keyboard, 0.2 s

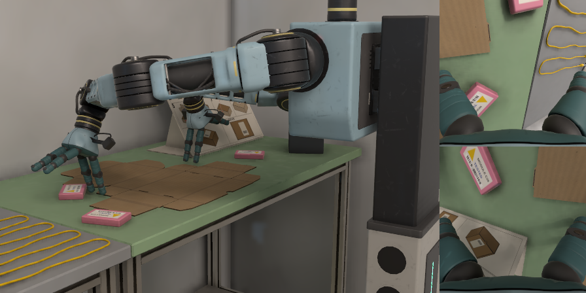R -37 368 1823, 26 88 39, -49 47 -74, 112, tips 19 -94 113, 19 94 113, -19 94 113, -19 -94 113. L -347 369 1343, -26 88 -39, -47 -47 -75, 112, tips 19 94 113, 19 -95 113, -19 -95 113, -19 95 113. Base. Camera 417, 0 20 98, 100 0 0

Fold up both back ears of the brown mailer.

R> f4 L> d1 f4
